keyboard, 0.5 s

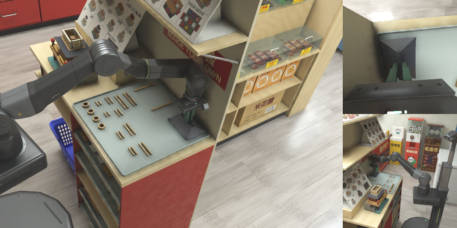R 212 1119 1136, 0 100 0, -82 0 -58, 12. Base. Camera 1179, 9 69 72, 99 -12 0

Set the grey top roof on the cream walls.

> a47 r42 w15 x12
